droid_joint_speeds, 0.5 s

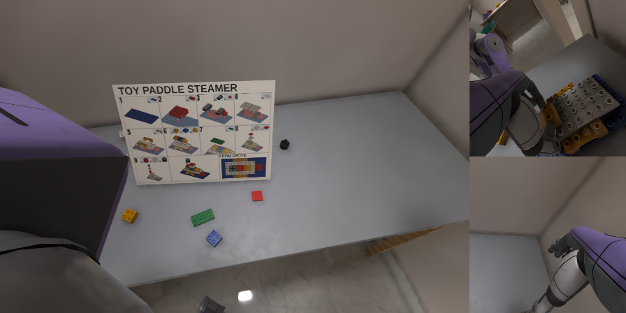R joints 131 44 -62 95 -101 107 -133, 494 -192 599, 0 0 -100, 100 0 0, 96, tips 15 -12 123, 21 106 124, 4 106 125, -13 107 122. L joints -30 65 19 80 92 -89 -161, 101 531 39, 2 2 -100, 71 71 3, 16, tips 17 -25 107, 17 -67 108, 6 -44 63, -10 -43 56. Torso joints 475. Base. Head 30 55. Camera 127 36 614, 50 29 -82, 50 -87 0

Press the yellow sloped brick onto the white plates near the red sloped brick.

[0.00, 0.00, 0.00, 0.00, 0.00, 0.00, 0.00, 0.00, 0.000, 0.000, 0.000, 0.000, 0.000, 0.000, 0.000, 0.000, 0.000, 0.000, 0.000, 0.000, 0.07, 0.00, -0.07, -0.04, -0.01, 0.01, -0.02, 0.99, -0.001, 0.012, 0.002, -0.002, -0.012, 0.005, 0.000, 0.000, 0.000, 0.000, 0.000, 0.000, 0.000, 0.000, 0.000, 0.000, 0.00, 0.00]
